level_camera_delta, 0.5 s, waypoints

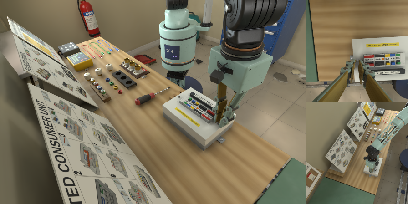R 189 443 376, 0 100 0, -44 0 90, 13. Base. Camera 534, -7 67 73, 100 10 0

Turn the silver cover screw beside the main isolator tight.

R500500495500569499494
